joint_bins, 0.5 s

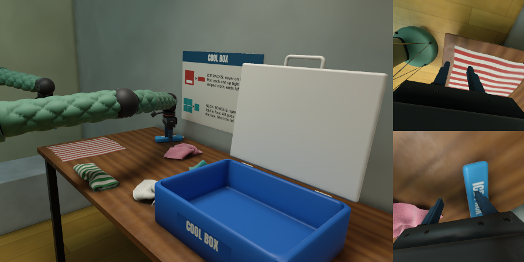R joints 96 22 -107 52 -75 78 -121, 1046 -195 40, 3 4 -100, 51 86 5, 74. L joints 103 53 -99 132 97 -86 -21, 563 178 112, 0 0 -100, 99 -16 0, 41. Torso joints 531. Camera -75 -1317 525, 74 61 -27, 64 -77 3

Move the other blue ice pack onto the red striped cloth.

136 131 130 135 128 134 132 186 129 129 128 130 128 128 130 94 128
